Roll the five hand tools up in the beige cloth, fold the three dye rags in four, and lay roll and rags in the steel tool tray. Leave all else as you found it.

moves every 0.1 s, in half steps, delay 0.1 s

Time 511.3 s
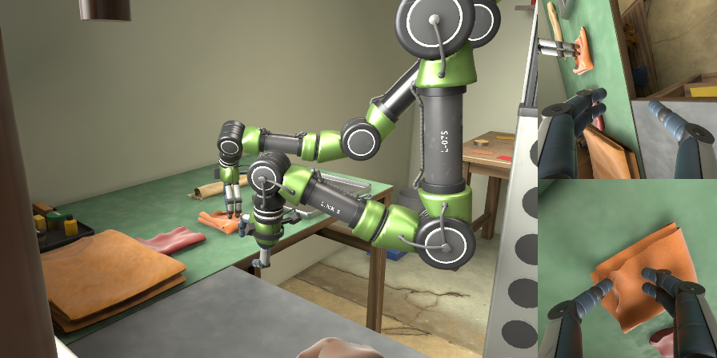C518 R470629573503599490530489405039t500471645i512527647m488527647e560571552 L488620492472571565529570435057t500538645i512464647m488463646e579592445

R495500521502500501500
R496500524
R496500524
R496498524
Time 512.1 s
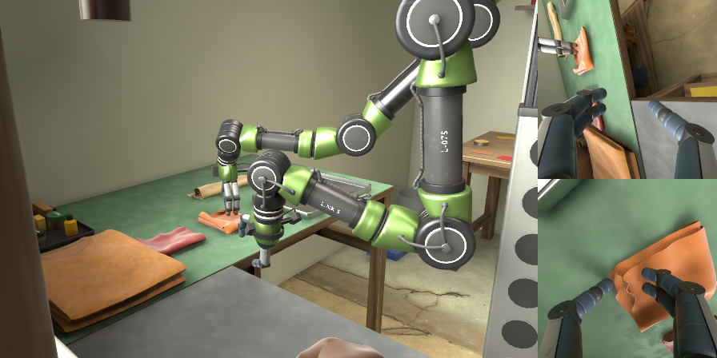C518 R468630581503599490530490405039t500471645i512527647m488527647e557568555 L488620492472571565529570435057t500538645i512464647m488463646e579592445

R498500518
R499498512
R500498507
hold
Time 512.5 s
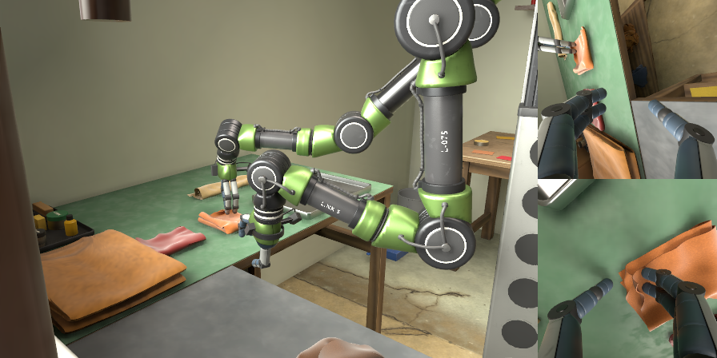C518 R467630584503599490530490405039t500471645i512527647m488527647e556567557 L488620492472571565529570435057t500538645i512464647m488463646e579592445

hold
hold
R503496499
R502492497
R505484493
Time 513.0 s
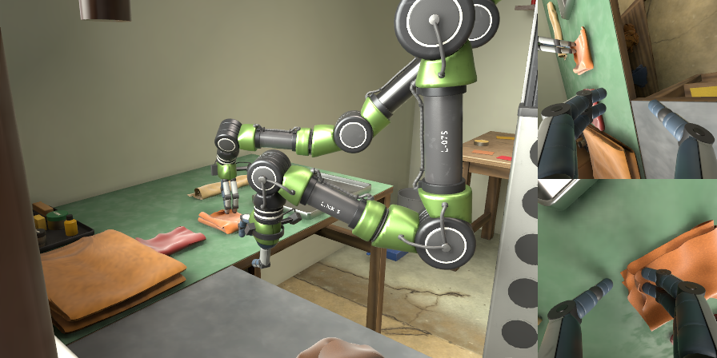C518 R467630584503600491530490405039t500471645i512527647m488527647e556567557 L488620492472571565529570435057t500538645i512464647m488463646e579592445

R505478489
R509478484
R509482480498500499500
R513490475
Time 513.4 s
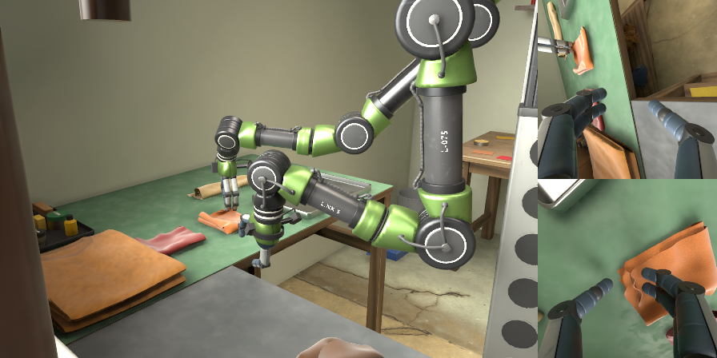C518 R468627583503600491530490405039t500471645i512527647m488527647e557568556 L488620492472571565529570435057t500538645i512464647m488463646e579592445

R513494470
R516500470
R516506470
R514510476
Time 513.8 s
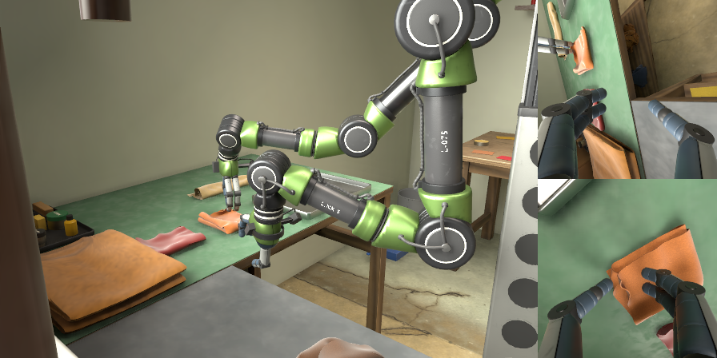C518 R469626578503599490530489405039t500471645i512527647m488527647e559570554 L488620492472571565529570435057t500538645i512464647m488463646e579592445

R511514481
R508514488
R506512495
R504508498
